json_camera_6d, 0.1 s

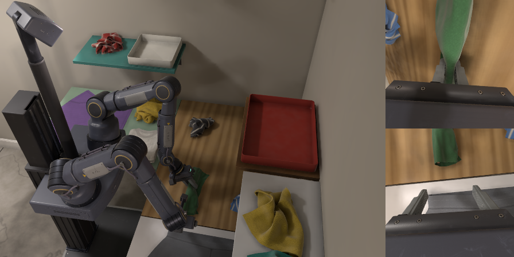R -37 386 1488, 13 28 95, 98 14 -17, 91. L 2 274 1697, 54 67 50, -81 26 52, 16. Base. Camera 2154, -2 -71 -70
{"right": {"position": [-0.037, 0.386, 1.488], "rotation": [0.177, -0.950, 0.256, 0.976, 0.136, -0.172], "gripper": 0.091}, "left": {"position": [0.002, 0.274, 1.697], "rotation": [-0.220, 0.691, -0.689, -0.811, 0.263, 0.523], "gripper": 0.016}, "base": [0.000, 0.000, 0.000]}

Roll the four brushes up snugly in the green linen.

{"right": {"position": [-0.037, 0.386, 1.488], "rotation": [0.179, -0.950, 0.256, 0.975, 0.137, -0.172], "gripper": 0.091}, "left": {"position": [0.000, 0.272, 1.697], "rotation": [-0.220, 0.686, -0.693, -0.788, 0.294, 0.541], "gripper": 0.028}, "base": [0.000, 0.000, 0.000]}
